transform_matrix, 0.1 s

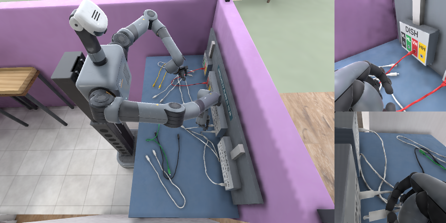R 603 -119 71, 42 -8 -90, -56 -81 -19, 0, tips 15 36 108, 24 52 109, 6 45 63, -14 43 56. L 481 263 137, 39 -13 -91, -12 -99 9, 6, tips 18 -31 107, 25 -62 109, 6 -44 75, -13 -40 67. Base. Camera 372 -569 984, -3 53 -85, 100 -1 -4
right matrix: 0.714 -0.560 0.421 0.603 -0.585 -0.807 -0.082 -0.119 0.385 -0.188 -0.903 0.071; gripper: 0.000; thumb: 0.015 0.036 0.108; index: 0.024 0.052 0.109; middle: 0.006 0.045 0.063; ring: -0.014 0.043 0.056
left matrix: 0.912 -0.123 0.391 0.481 -0.078 -0.988 -0.130 0.263 0.403 0.089 -0.911 0.137; gripper: 0.006; thumb: 0.018 -0.031 0.107; index: 0.025 -0.062 0.109; middle: 0.006 -0.044 0.075; ring: -0.013 -0.040 0.067
base: 0.000 0.000 0.000

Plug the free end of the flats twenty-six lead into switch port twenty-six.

right matrix: 0.713 -0.558 0.424 0.604 -0.584 -0.808 -0.081 -0.119 0.388 -0.190 -0.902 0.066; thumb: 0.018 0.044 0.104; index: 0.023 0.045 0.105; middle: 0.006 0.045 0.064; ring: -0.013 0.043 0.056
left matrix: 0.912 -0.123 0.391 0.481 -0.078 -0.988 -0.131 0.262 0.403 0.089 -0.911 0.137
